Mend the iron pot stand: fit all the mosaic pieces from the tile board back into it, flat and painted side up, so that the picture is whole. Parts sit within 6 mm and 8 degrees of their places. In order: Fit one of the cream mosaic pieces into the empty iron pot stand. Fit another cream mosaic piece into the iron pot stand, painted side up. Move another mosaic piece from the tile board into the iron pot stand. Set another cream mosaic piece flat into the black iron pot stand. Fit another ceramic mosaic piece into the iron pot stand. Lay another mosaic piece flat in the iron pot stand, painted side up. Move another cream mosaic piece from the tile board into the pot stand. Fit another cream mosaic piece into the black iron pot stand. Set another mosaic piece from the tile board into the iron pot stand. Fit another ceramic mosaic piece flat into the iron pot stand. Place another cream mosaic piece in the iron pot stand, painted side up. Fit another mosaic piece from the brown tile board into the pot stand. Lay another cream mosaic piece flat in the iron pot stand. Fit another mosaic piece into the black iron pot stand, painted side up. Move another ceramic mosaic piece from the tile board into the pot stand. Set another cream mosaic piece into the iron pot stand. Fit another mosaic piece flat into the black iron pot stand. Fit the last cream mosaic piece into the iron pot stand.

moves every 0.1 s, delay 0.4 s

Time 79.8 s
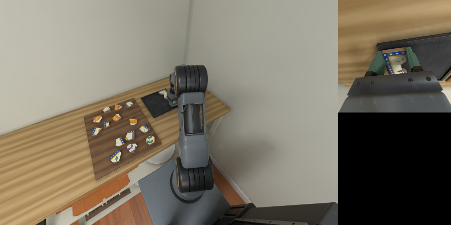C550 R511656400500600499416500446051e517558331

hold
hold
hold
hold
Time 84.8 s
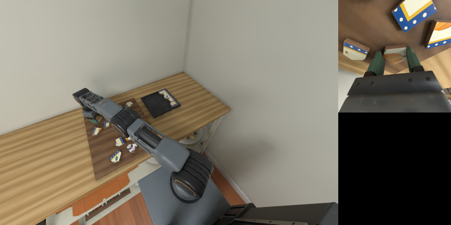C550 R385659368494600500492500400054e458601321

R505482503500504500500
R510480507500510500500
R520484514500520500500
R528490520500529500500
R535495524500535500500
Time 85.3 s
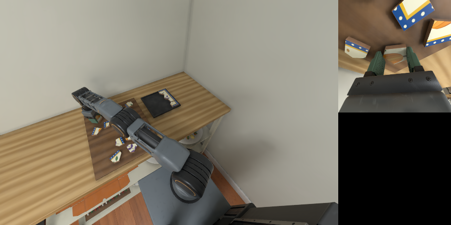C550 R385656368494600500492500400053e459600321

R538498525500537500500
R539500525500538500500
R539500524500538500500
R540500524500538500500
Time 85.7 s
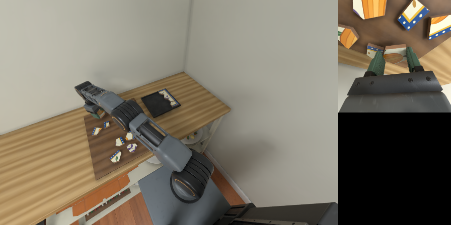C550 R395650375494600502460500408053e465586323

R541499524500537500500
R540499523500537499500
R540499522500538499500
R540500521500538500500
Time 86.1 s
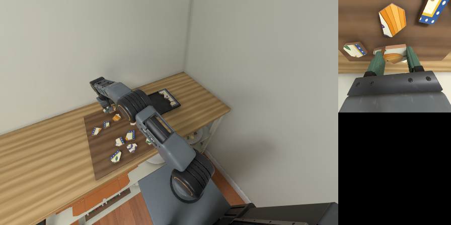C550 R409650384496600505421500438053e471579325

R541500521500538500500
R541500520500538500500
R540500520500538500500
R540499519500538500500
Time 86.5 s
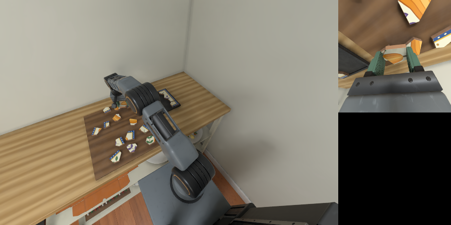C550 R429650395500600507400500496053e481574329

R540499518500537500500
R539500518500537500500
R539500518500538500500
R538500517500538499500
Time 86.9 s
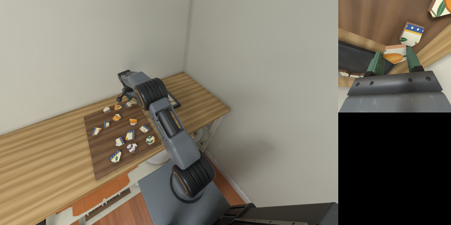C550 R446650403503600506413500550053e488572333

R537500516500537499500
R537501516500537500500
R536502516500537500500
R532504515500534500500
